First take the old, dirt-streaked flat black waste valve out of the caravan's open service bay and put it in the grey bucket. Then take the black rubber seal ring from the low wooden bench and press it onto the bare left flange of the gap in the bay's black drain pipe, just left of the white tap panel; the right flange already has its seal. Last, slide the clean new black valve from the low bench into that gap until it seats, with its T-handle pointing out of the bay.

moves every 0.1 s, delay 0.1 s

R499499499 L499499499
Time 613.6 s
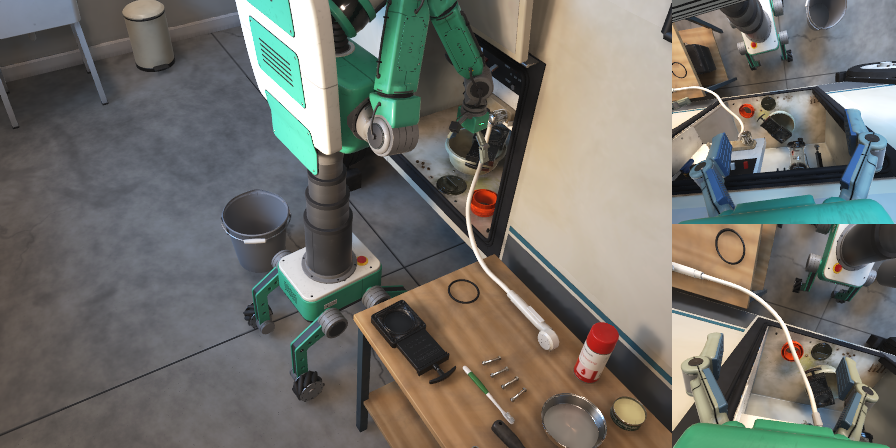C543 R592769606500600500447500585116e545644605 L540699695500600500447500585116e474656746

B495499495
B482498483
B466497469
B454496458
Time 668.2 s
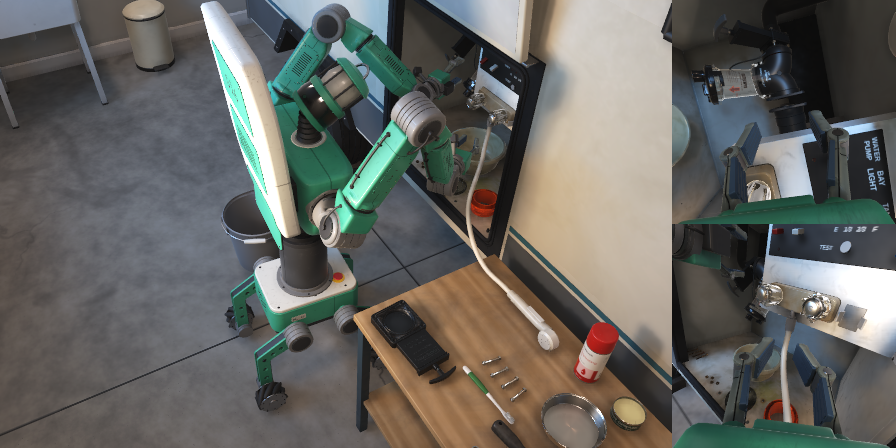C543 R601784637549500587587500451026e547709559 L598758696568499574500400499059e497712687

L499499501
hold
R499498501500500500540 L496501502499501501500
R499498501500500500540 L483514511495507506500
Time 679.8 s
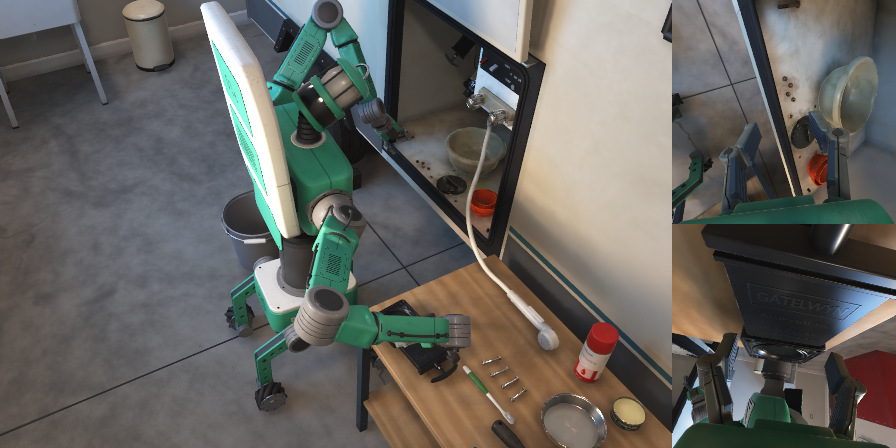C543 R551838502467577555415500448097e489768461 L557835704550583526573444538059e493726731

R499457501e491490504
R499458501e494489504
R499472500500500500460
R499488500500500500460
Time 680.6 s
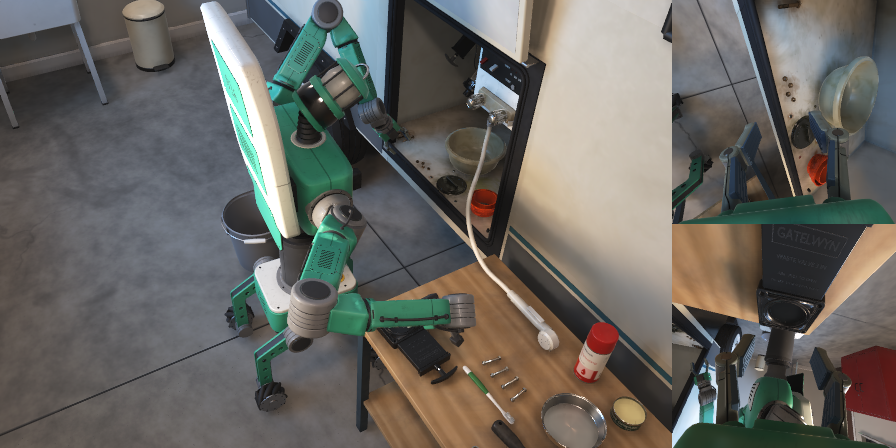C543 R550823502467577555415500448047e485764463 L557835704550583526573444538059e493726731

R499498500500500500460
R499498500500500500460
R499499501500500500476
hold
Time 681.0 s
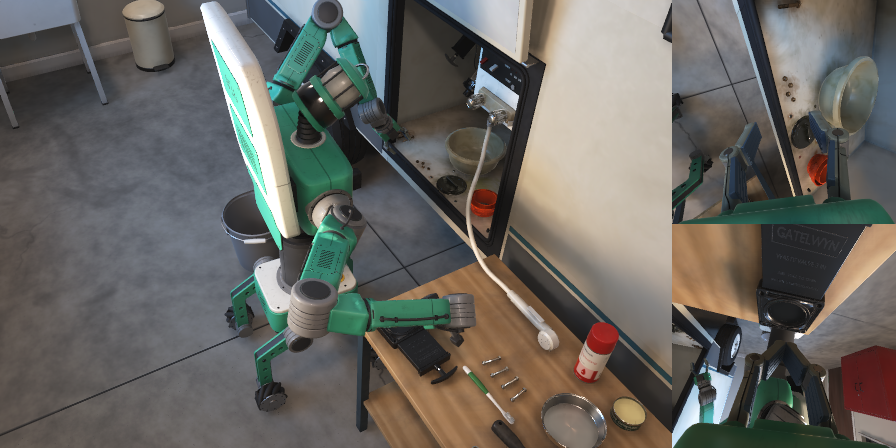C543 R550823502467577555415500448000e486764463 L557835704550583526573444538059e493726731

R499500500500500500540
R500505500500500500540
R500512499500499500540
R501516499500499500540
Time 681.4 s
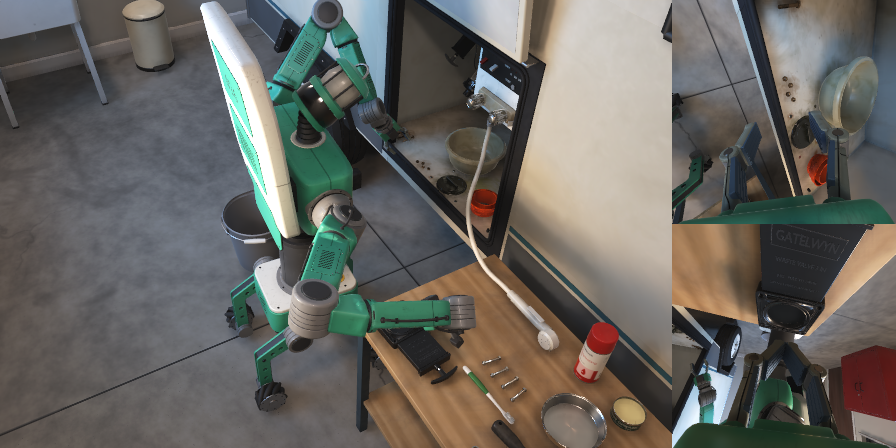C543 R551825502467577555415500448021e487765463 L557835704550583526573444538059e493726731

R501517498500499500540
R501517498500499500540
R501517499500499500540
R500516499500499500537
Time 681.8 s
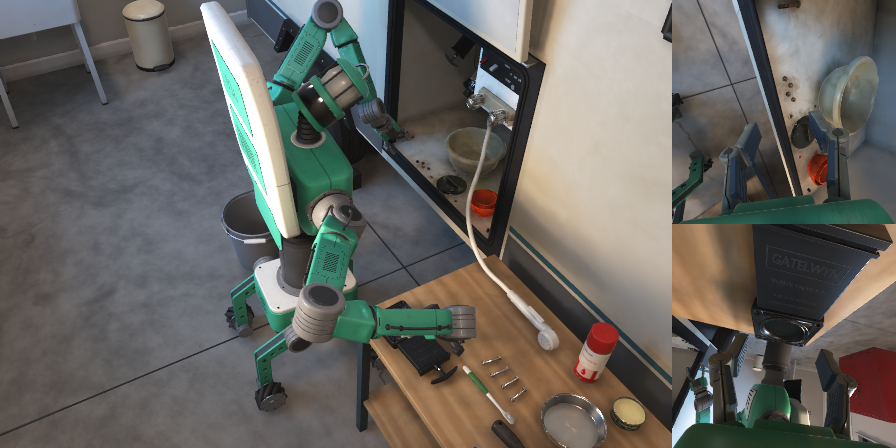C543 R552833501465576555416500446094e490767461 L557835704550583526573444538059e493726731

R501516499
R501516499500500500500
R500517499
R499517500500500500500
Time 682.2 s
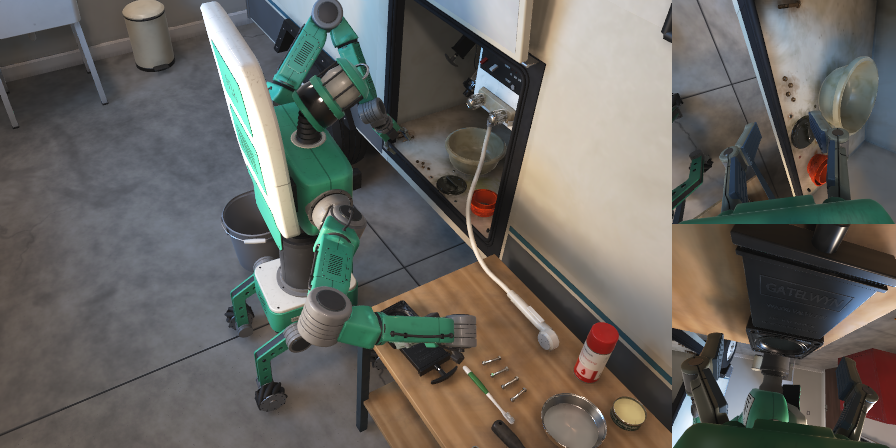C543 R552841500465576555416500446116e493769460 L557835704550583526573444538059e493726731

R498518502e510501499
R498519503
R497517503
R497510502
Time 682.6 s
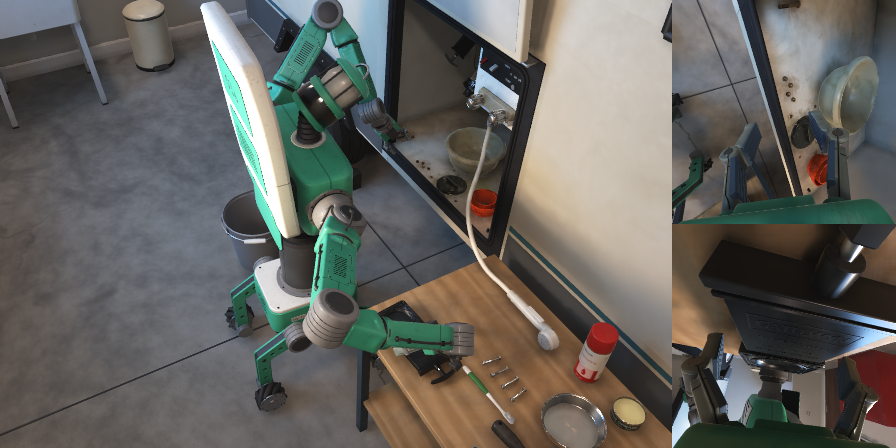C543 R552849501464575555416500446116e496770460 L557835704550583526573444538059e493726731

hold
hold
R500498500500499500460
R499498500500499500460
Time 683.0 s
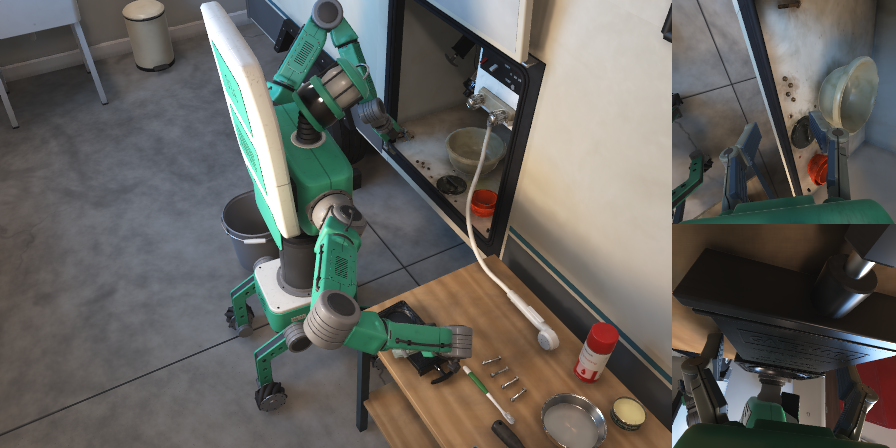C543 R551850501464576555416500446116e496770460 L557835704550583526573444538059e493726731

R499498500500500500460
hold
R499498501500500500460
R498500501500500500460
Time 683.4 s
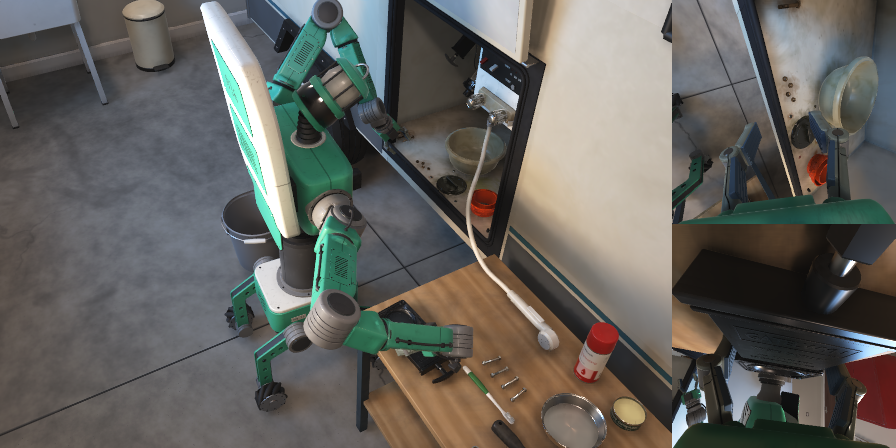C543 R552850501464576555416500446097e496770460 L557835704550583526573444538059e493726731

R499500501500500500490
R499500501500500500490
R499500501500500500490
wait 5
R499494501
R498489501
R498484501
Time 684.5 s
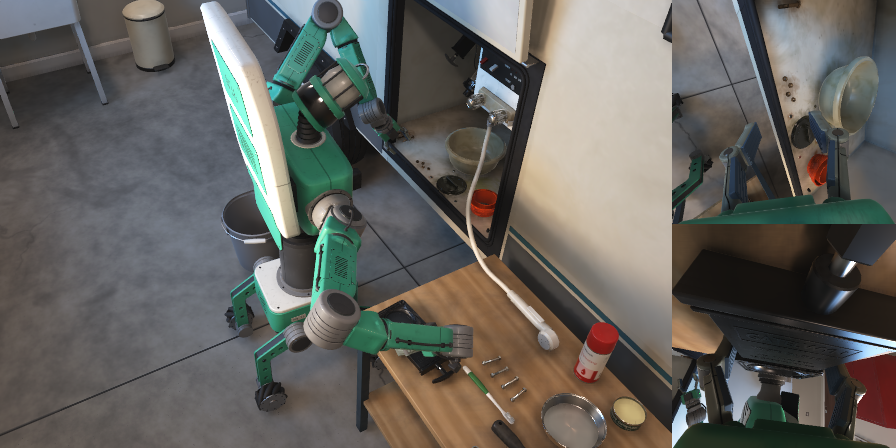C543 R552849501464576555416500446097e495770460 L557835704550583526573444538059e493726731

R499482500
R500474500
R500468500
R499464500
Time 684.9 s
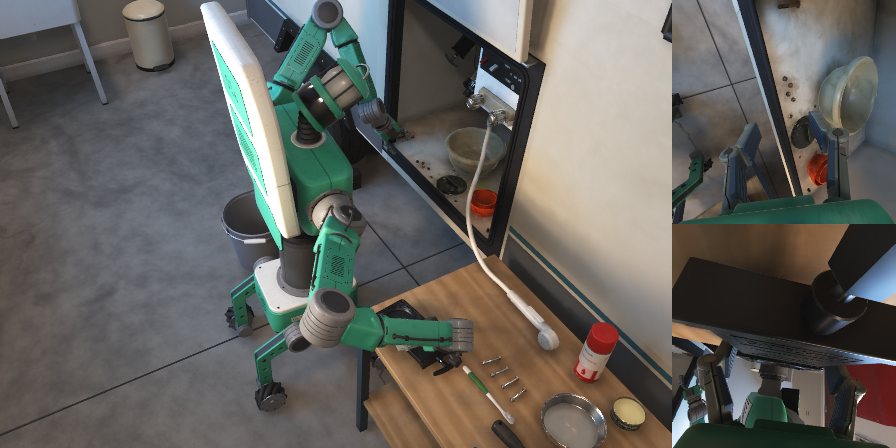C543 R551841501464576555416500446097e492768461 L557835704550583526573444538059e493726731

R499463501
R499463501e494492503
R499465501
R499477501
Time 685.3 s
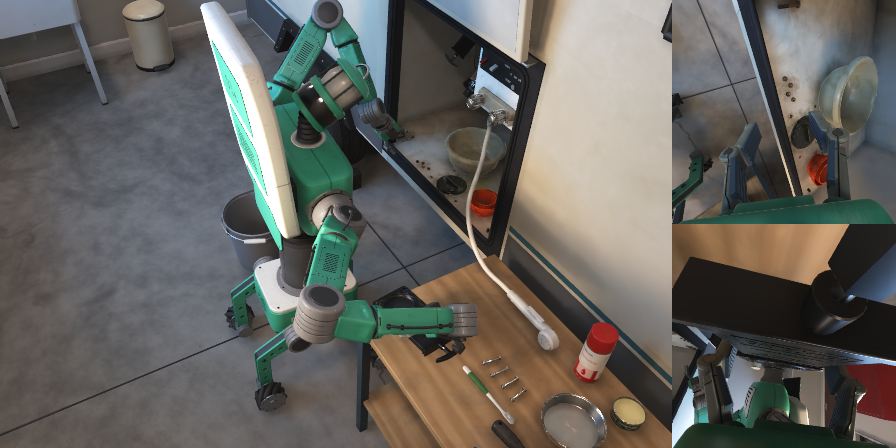C543 R551826501465576555416500446097e488765462 L557835704550583526573444538059e493726731

R499490500
hold
hold
R514502519501499503500
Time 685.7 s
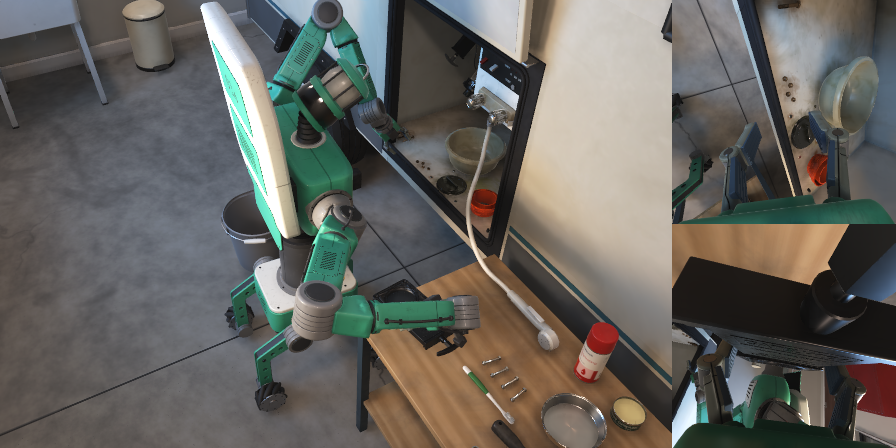C543 R551823501464576555416500446097e488765462 L557835704550583526573444538059e493726731

R528505538501497507500
R535505550499496509500
R533501552498496507500
R529495554496495505500
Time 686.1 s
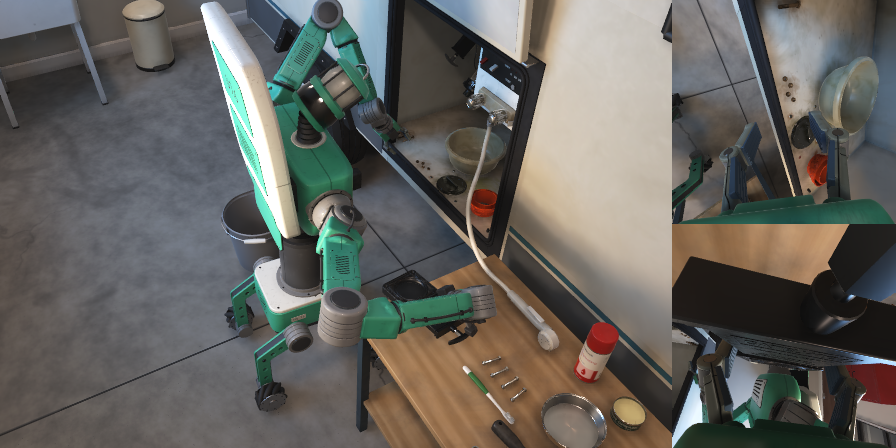C543 R562825516455572553419491442097e511772460 L557835704550583526573444538059e493726731

R528491556494495505500
R525487558491495503500
R522485558490495502500
R518482557488495499500
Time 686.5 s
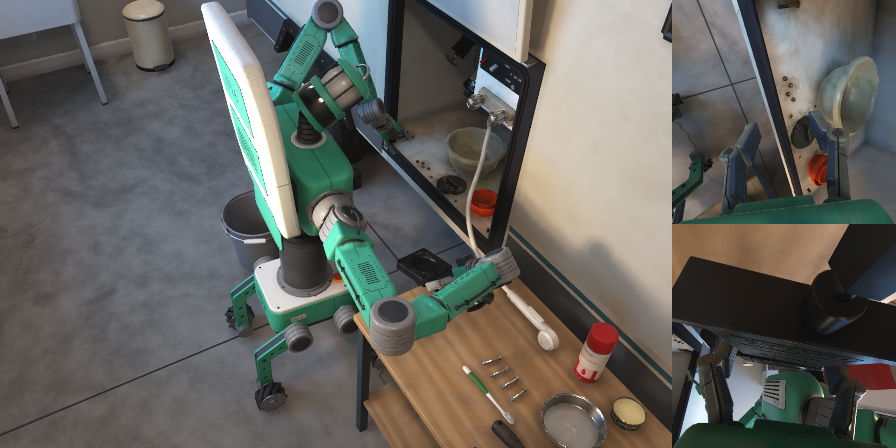C543 R574822539447574541424480438097e540785466 L557835704550583526573444538059e493726731

R515480557487496498500e570525540
R511477556485497495500e566510547
R508476555484497493500e561496552
R504476552483499490500e553483554 Le501500499
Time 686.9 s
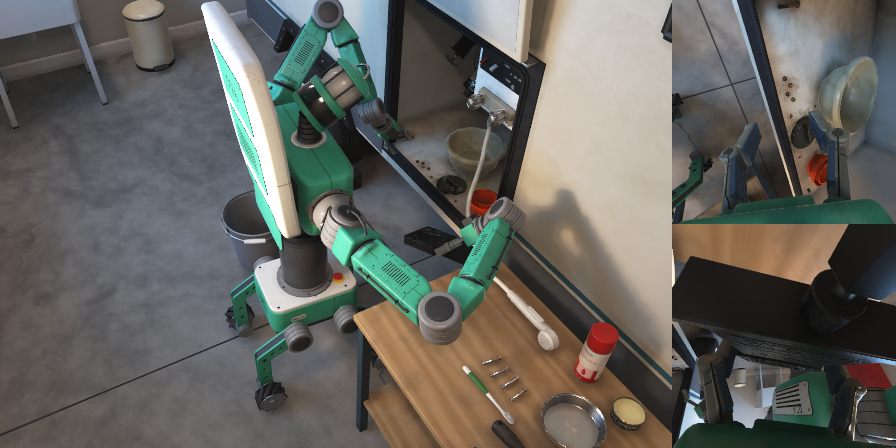C543 R580814563449583521427471439097e568791485 L557835704550583526573444538059e493726731

R501476550483500488500e543468554
R499476546483501486500e533457551
R497477543484502485500e524450551
R496479538485504484500e515448548
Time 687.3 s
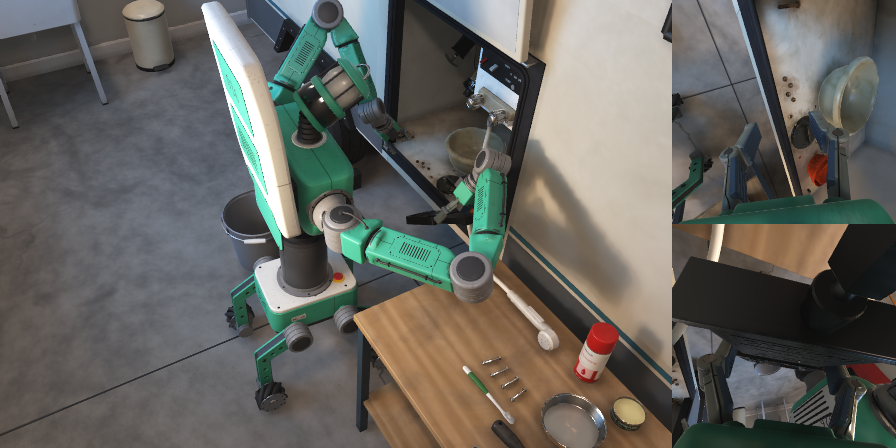C543 R581806583465594498421470447096e583774507 L557835704550583526573444538059e493726731

R494481534486505483500e507447546
R493482531488505481500e500447544
R493484528489505481500e493447543
R493484526490505480500e486447542
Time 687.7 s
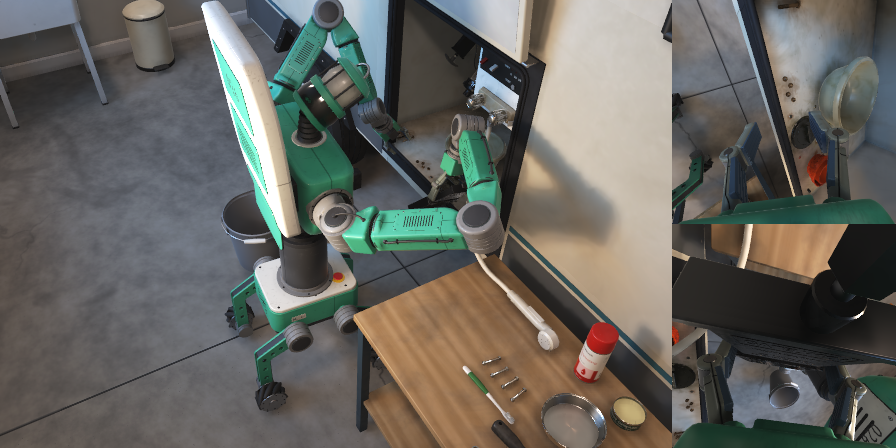C543 R579799597489597480411482457097e583752526 L557835704550583526573444538059e493726731

R493485525490506480500e480447543
R492486522491506479500e474448543
R493488520493506479500e470452541
R493489517494505480500e472463537
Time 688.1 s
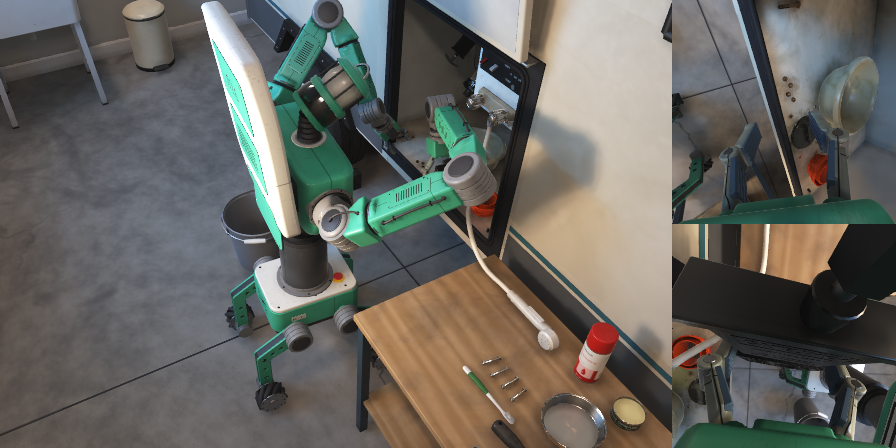C543 R577794607515593466406503467097e573730543 L557835704550583526573444538059e493726730

R493490516495505481500e471469536
R494491515496506479500e467470538
R494490515496506477500e467474539
R494491514497505477500
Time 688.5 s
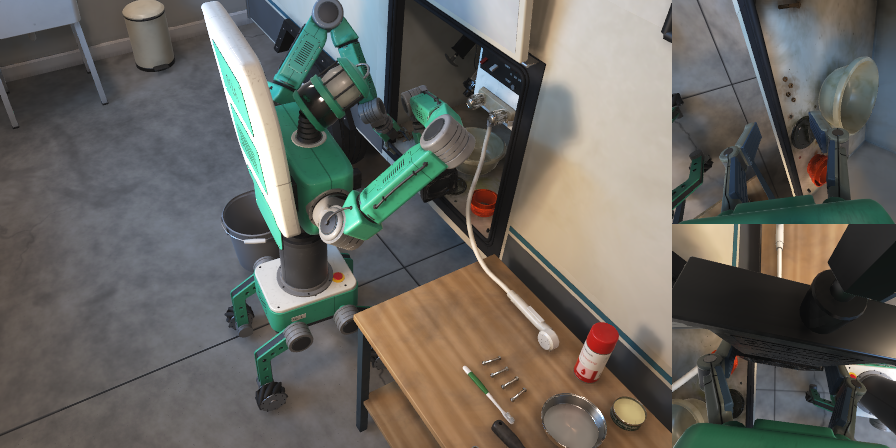C543 R575791613539582458408530474097e560718559 L557835704550583526573444538059e493726730

R495492512498505478500
R495492510499505479500
R495493509499504480500
R497495506499502487500
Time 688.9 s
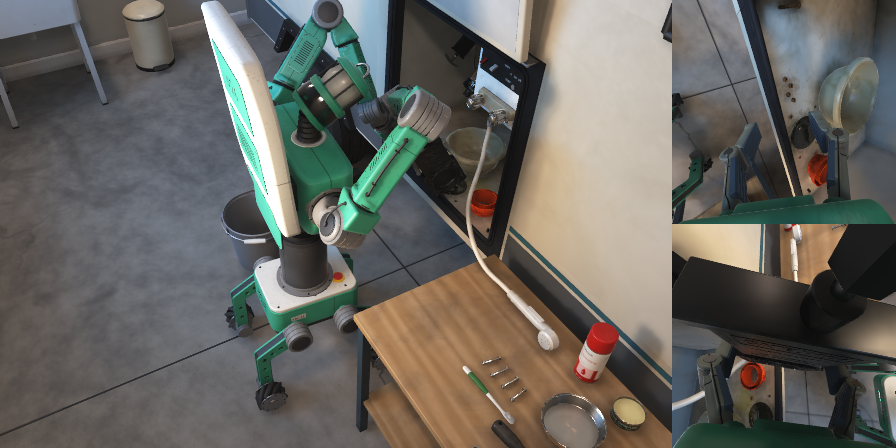C543 R573788619559565452420557479097e548712572 L557835704550583526573444538059e493726731

R498497502
hold
R500498498500500500500
hold
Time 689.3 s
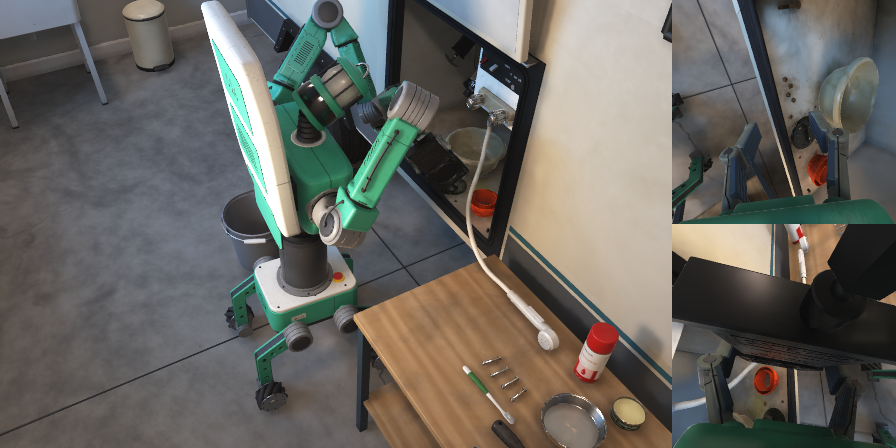C543 R572788620563560451425562479097e546712574 L557835704550583526573444538059e493726730

R499498499
R499498498
Re504503500
hold
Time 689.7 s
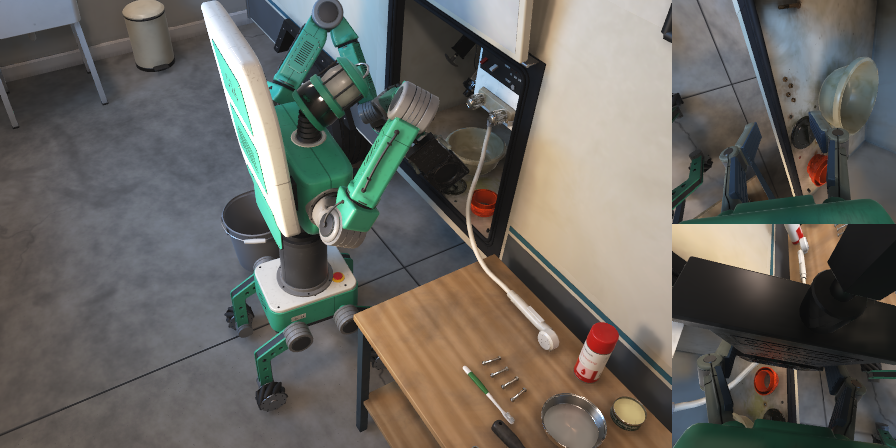C543 R572788620563560450425562479097e547712574 L557835704550583526573444538059e493726730

hold
R499498499
hold
B501501504
B502505515
